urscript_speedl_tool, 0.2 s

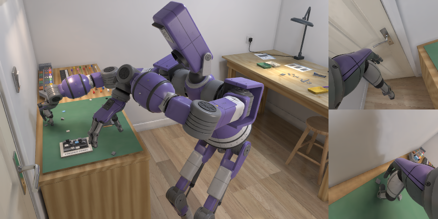R -633 737 1294, 0 100 0, -76 0 64, 12, tips 17 28 106, 17 66 108, 6 43 74, -10 40 66. L -203 516 812, 0 100 0, 73 0 69, 96, tips 15 12 123, 21 -106 124, 4 -106 125, -13 -107 122. Base. Camera 766, 0 46 89, 100 0 0

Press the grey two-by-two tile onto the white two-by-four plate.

speedl(in_tool([0.012, 0.007, 0.013, 0.00, 0.00, 0.00]), a=5) # right
rq_move(224) # right
set_thumb([0.000, 0.000, 0.000]) # right
set_index([0.000, 0.000, 0.000]) # right
set_middle([0.000, 0.000, 0.000]) # right
set_ring([0.000, 0.000, 0.000]) # right
speedl(in_tool([0.000, 0.000, 0.000, 0.00, 0.00, 0.00]), a=5) # left
rq_move(0) # left
set_thumb([0.000, 0.000, 0.000]) # left
set_index([0.000, 0.000, 0.000]) # left
set_middle([0.000, 0.000, 0.000]) # left
set_ring([0.000, 0.000, 0.000]) # left
set_base([0.000, 0.000, 0.00])
